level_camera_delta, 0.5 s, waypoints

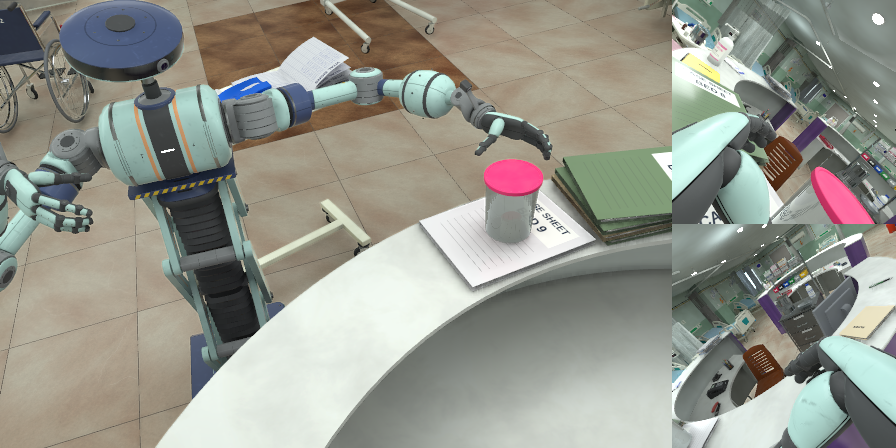R -532 592 831, 86 41 29, 31 4 -95, 96, tips 15 -12 123, 21 106 124, 4 106 125, -13 107 122. L 308 763 1079, -16 21 -97, -98 5 17, 96, tips 14 27 114, 21 -121 114, 4 -121 116, -13 -122 112. Camera 2011, -8 65 76, 99 12 0

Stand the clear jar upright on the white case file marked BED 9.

R500500500 L500499503500500500500t501501500i500500500m500500500r500500500
